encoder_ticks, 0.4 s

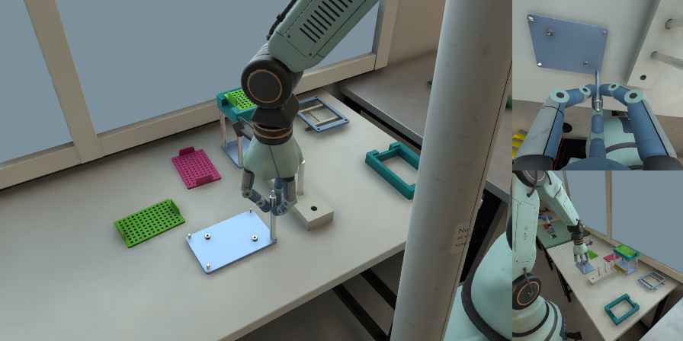R joints -47 13 126 -11 36 151, 243 276 98, 0 0 -100, -10 -100 0, 6, tips 0 -11 146, 10 6 146, -10 5 146. Torso joints 272. Base. Camera -291 432 634, 75 -18 -64, -25 -97 -2
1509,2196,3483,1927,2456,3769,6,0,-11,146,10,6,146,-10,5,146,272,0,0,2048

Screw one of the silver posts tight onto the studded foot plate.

1510,2194,3485,1928,2454,3956,0,0,-2,141,-2,-2,139,3,-1,139,272,0,0,2048
